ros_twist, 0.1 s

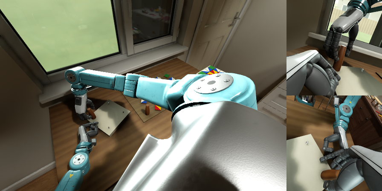R 546 -219 861, 9 -28 -96, -31 91 -29, 35, tips 15 22 124, 21 72 125, 4 72 125. L 498 -198 811, 13 -88 -46, -98 -6 -16, 0, tips 21 -44 80, 17 -49 125, 6 -43 74. Base. Head -57 47. Camera 103 -67 1382, 37 -58 -73, -84 -54 0

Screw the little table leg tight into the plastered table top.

right_twist: {linear: {x: 0.004, y: -0.002, z: 0.004}, angular: {x: 0.00, y: -0.01, z: 2.13}}
right_gripper: {position: 0.033}
right_thumb: {thumb_x: 0.000, thumb_y: 0.023, thumb_z: 0.000}
right_index: {index_x: -0.005, index_y: -0.020, index_z: 0.000}
right_middle: {middle_x: 0.000, middle_y: -0.020, middle_z: 0.000}
left_twist: {linear: {x: 0.000, y: 0.000, z: 0.000}, angular: {x: 0.00, y: 0.00, z: 0.00}}
left_gripper: {position: 0.000}
left_thumb: {thumb_x: 0.000, thumb_y: 0.000, thumb_z: 0.000}
left_index: {index_x: 0.000, index_y: 0.011, index_z: 0.000}
left_middle: {middle_x: 0.000, middle_y: 0.000, middle_z: 0.000}
cmd_vel: {linear: {x: 0.000, y: 0.000}, angular: {z: 0.00}}
head: {pan: 0.00, tilt: 0.00}
